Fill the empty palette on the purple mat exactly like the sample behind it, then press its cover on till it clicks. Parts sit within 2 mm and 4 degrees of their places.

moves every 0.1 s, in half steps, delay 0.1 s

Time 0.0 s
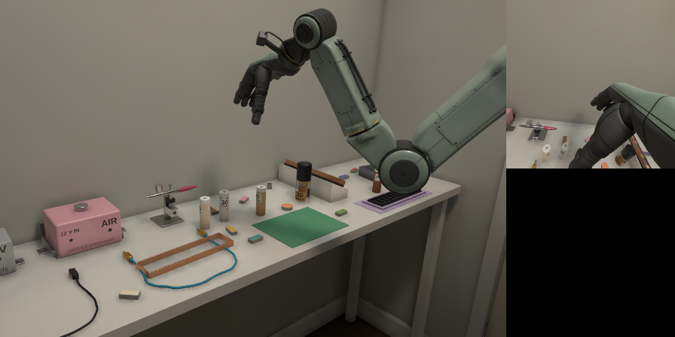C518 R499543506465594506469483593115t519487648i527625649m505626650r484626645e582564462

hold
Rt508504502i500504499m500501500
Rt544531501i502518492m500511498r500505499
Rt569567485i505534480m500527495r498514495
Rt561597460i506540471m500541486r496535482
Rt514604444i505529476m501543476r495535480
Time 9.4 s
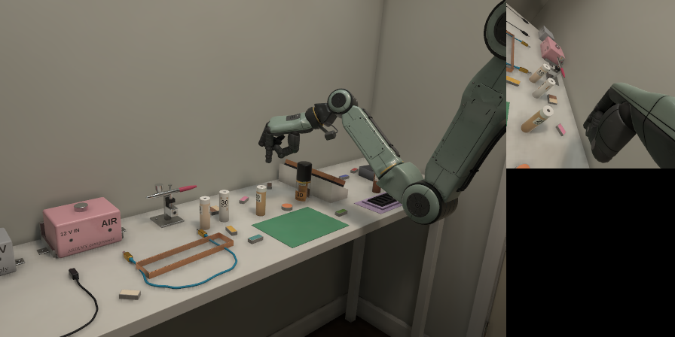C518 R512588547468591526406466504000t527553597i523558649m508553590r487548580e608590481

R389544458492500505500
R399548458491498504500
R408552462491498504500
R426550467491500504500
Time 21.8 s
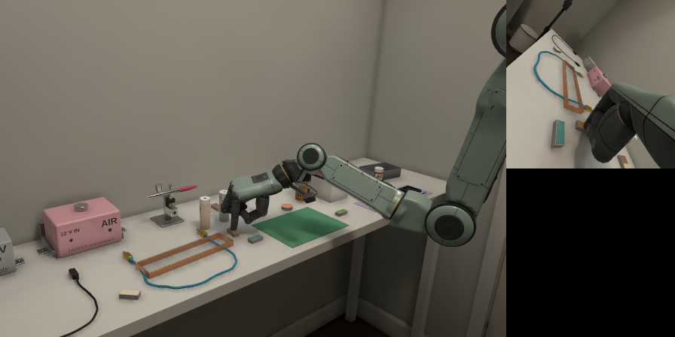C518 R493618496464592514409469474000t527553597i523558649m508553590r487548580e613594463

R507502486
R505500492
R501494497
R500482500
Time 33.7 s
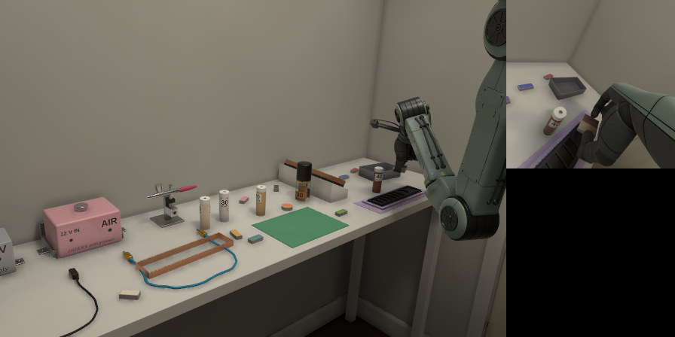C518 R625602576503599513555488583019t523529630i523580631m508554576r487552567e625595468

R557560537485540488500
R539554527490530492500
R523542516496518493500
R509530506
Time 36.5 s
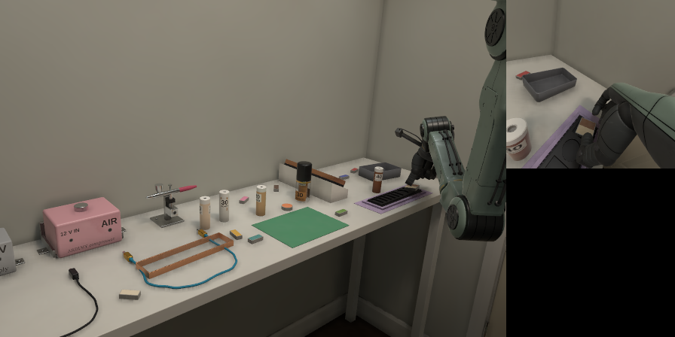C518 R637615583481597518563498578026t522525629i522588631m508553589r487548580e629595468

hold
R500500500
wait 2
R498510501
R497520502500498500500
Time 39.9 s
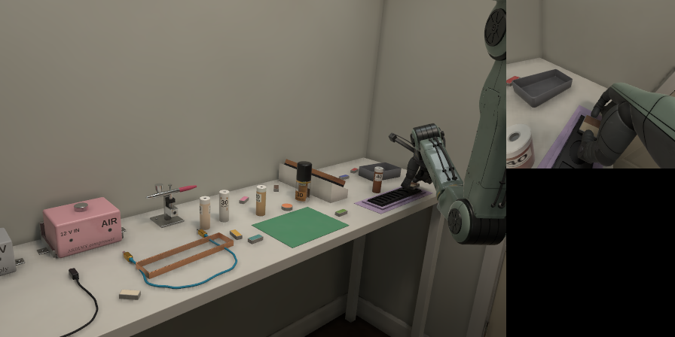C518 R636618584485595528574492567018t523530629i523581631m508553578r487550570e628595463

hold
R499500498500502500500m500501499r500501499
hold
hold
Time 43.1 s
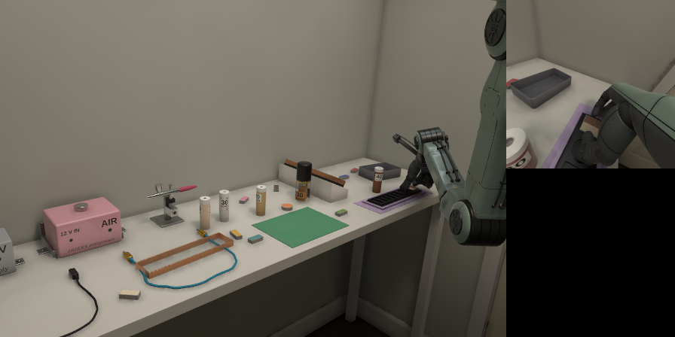C518 R636620584477593529575499566024t522526629i522585631m508554579r487550571e628596462

Rm500500507r500499506
Rm500499506r500499506
Rm500499505r500499504
hold
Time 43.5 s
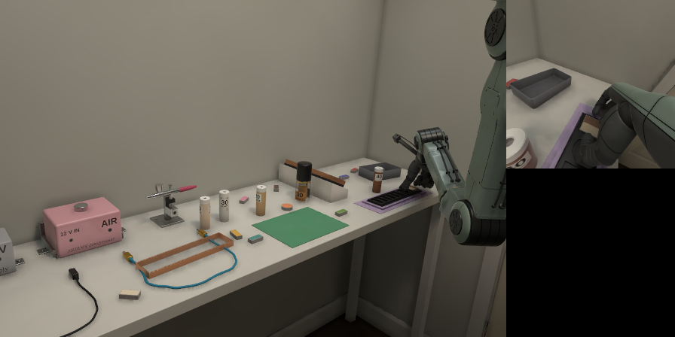C518 R636620584477593529575499566027t522524629i522588630m508553588r487549578e628596462

hold
R500482500t500504500i500497500r500500501
R494462499501498497500t500507500i501493500
R475450495505488490500t500510500i501490500
R452444488511476483500t500501499i500499499r500500499
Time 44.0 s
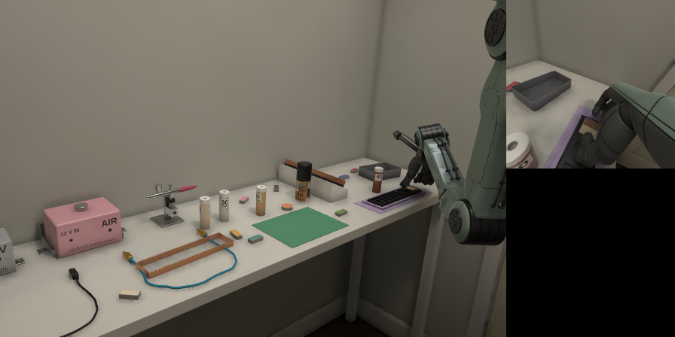C518 R635616584477593529575498566023t522527629i522585630m508553589r487549580e628595463

R433440484514466477500t500497500i500499500r500499500
R421440485513460472500t500499500i500498500r500499500
R418448491511454474500t500502500r500500501
R418462498509452477500t500504500i500497500r500501500
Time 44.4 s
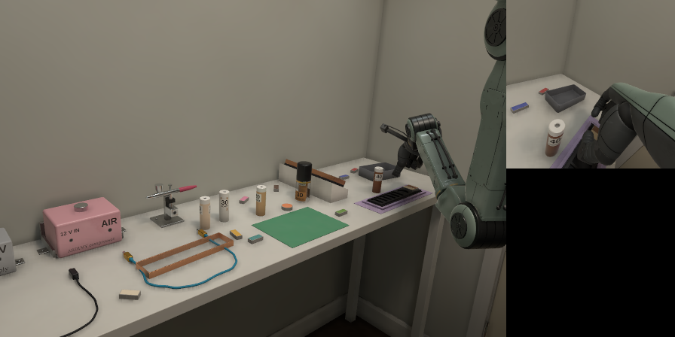C518 R622603581486593533555479581019t522529629i523581630m508553589r487548580e628596459

R417480508504450481500t500502500i500499500
R419498519499448484500t500502499i500498499m500500499r500500499
R424514530492446488500t500499500i500499500m500500501
R431526537488446493500t500502500m500500501
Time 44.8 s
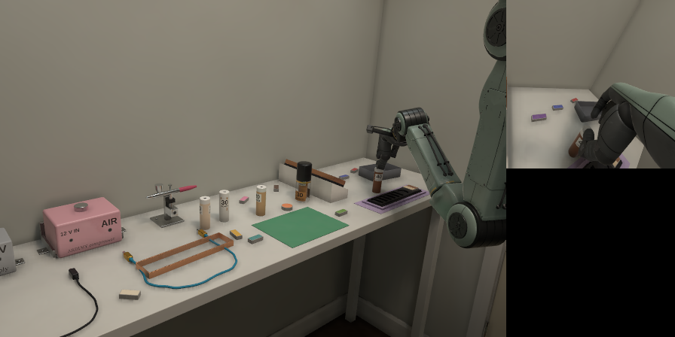C518 R602598583489595531512471595013t522533628i523578630m508553589r487549580e626595465

R439534542484448498500t500501500i500499500m500499500
R446540545479450501500t500501500i500500501m500500499r500500501
R451540546476452504500i500499500m500500499
R458538546476456506500t500501500i500501500m500501500
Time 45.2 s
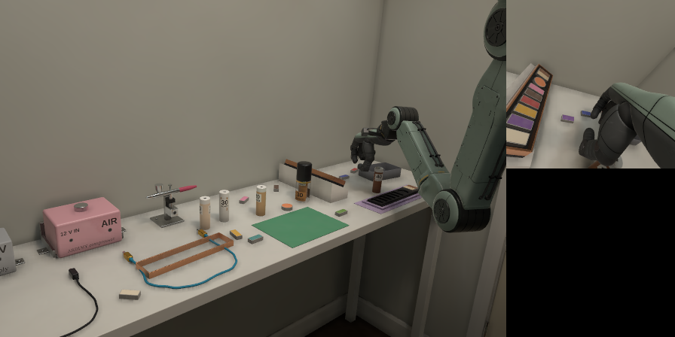C518 R589605590484598515477482596012t522534628i523577630m508552589r487548579e624593478

R466534539479464509500m500500501
R475526531482472509500
R483518521488480508500
R490510514494488506500
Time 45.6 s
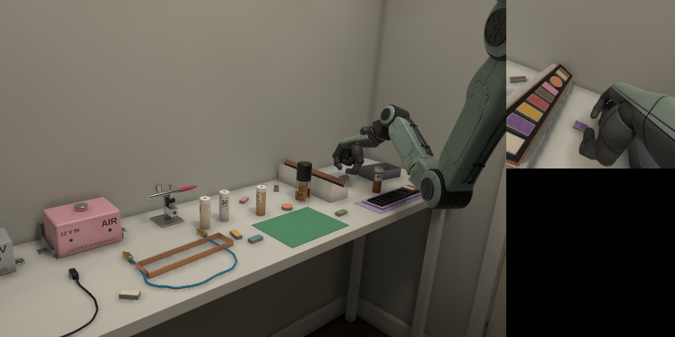C518 R581613598478597493451495587012t522534628i523578630m508552590r487548580e623587497

R495506508498494504500
hold
hold
hold
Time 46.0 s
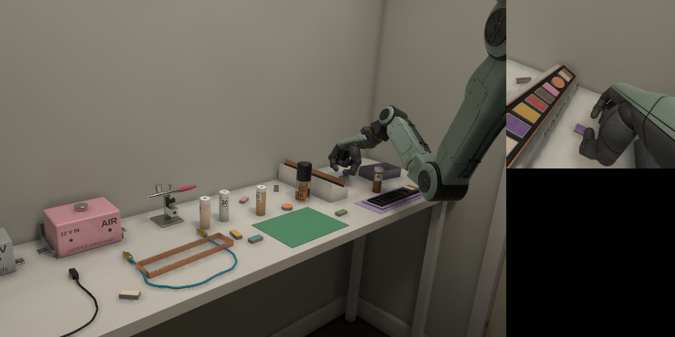C518 R579614600476597489446496584012t522535628i523578630m508552590r487548580e623585501

hold
R496516498
R492532495
R491534494
R492526495500502500500
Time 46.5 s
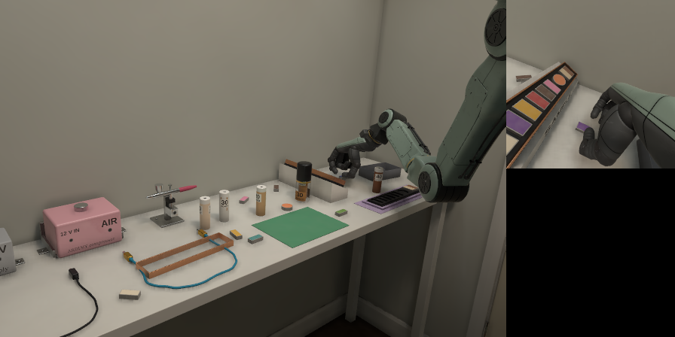C518 R578618599476597489446496584012t522535628i523578630m508552590r487548580e623586500

R495520496
R496514498
hold
hold
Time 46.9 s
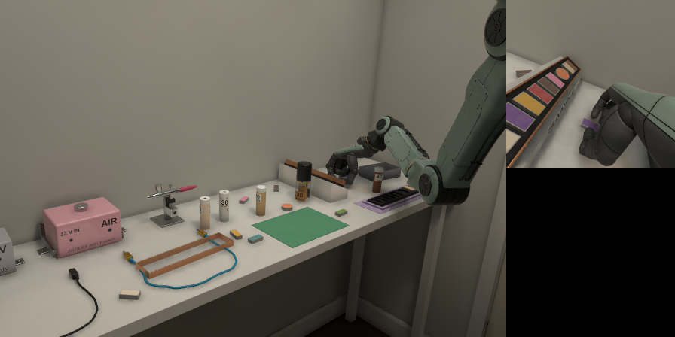C518 R577623598476597489447496585012t522535628i523578630m508552590r487548580e622586498

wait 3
Rt500503500i500497500
Rt500505500i500495500
hold
Ri501495500
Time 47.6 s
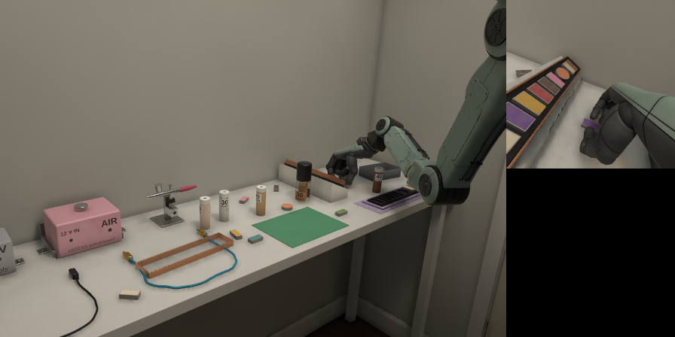C518 R577623598476597489447496585007t522538628i524575630m508552590r487548580e622586498

Ri501495500
Rt500501500i501495500
Rt500501500i500495500
Rt500499499i500499499r500500499
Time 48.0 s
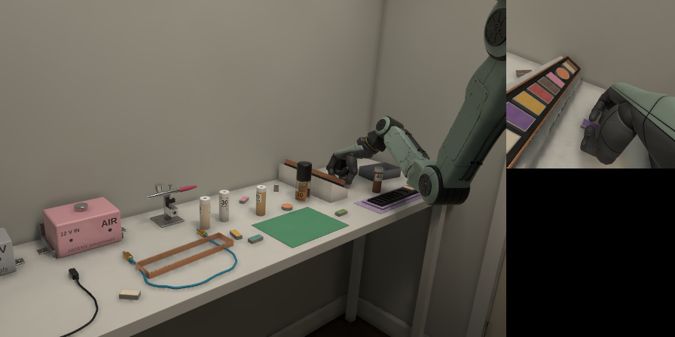C518 R577623598476597489447496585003t522539629i525570631m508552590r487548580e622586498

Rt500502498i500498498m500500498r500500498
Rt501505497i501496497m500499496r500500496
R500490500
R500472500t501507498i501495498m500500496r500500496
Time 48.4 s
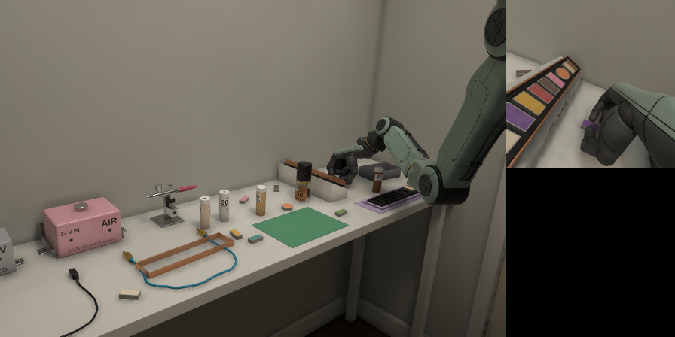C518 R577623598476597489447496585003t522539628i524570630m508552587r487548577e622586498

R506458491503508498500m500500496r500500497
R514452474508520495500i501494498m500500496r500500497
R522454460513532494500m500500496r500500497
R528458451516542495500
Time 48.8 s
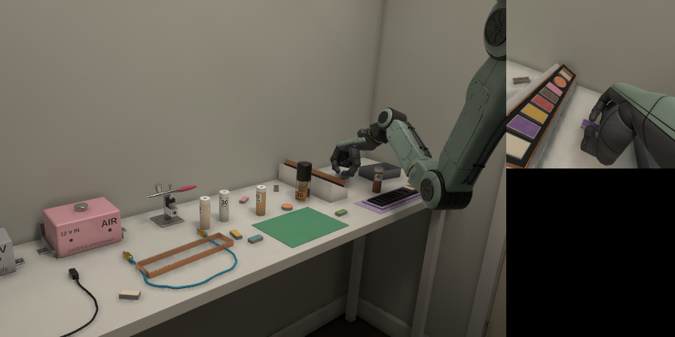C518 R579613595478597496456493590002t522539629i524570631m508552582r487548573e622588494

R533464445517548496500m500500496r500501497
R537470443517552496500
R537474443514554500500m500501497r500501497
R537482443512556504500
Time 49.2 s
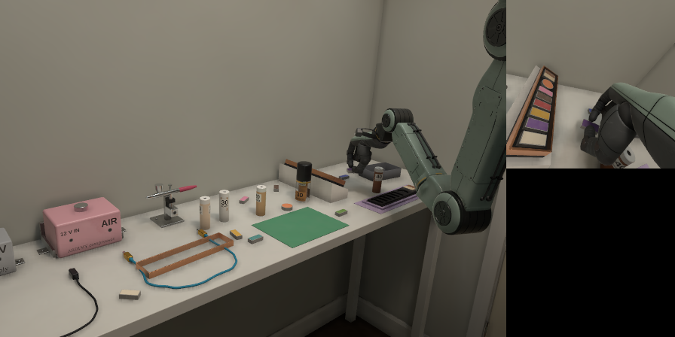C518 R588605582483597519497481598003t522539629i525570631m508552578r487549570e624595469

R534492442508556505500m500502498r500501498
R528502444504554507500
R526510445504554509500
R529518445502554511500r500502499
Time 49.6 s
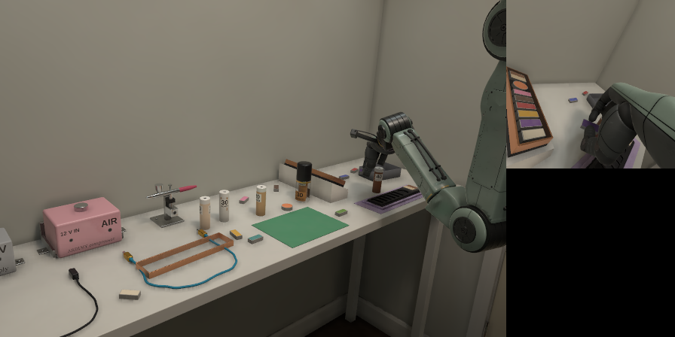C518 R594604572487595529534477591003t522539629i525570631m508554576r487550568e627596458

R530524447500554512500
R531532452499550513500
R527538461498542511500
R520542473498532508500
